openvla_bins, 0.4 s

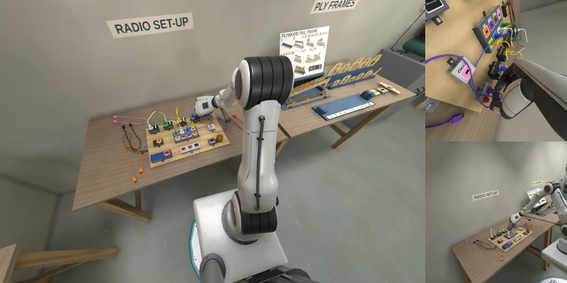R -50 -201 962, 1 -11 99, -98 18 3, 0, tips 23 55 155, 25 82 157, 10 62 96, -14 59 86, -31 57 78. Base. Camera 714, 0 -58 -81

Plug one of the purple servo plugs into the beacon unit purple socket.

128 127 126 128 128 128 0 128 125 130 128 131 130 128 129 125 127 129 125 128 129 125 128 128 128
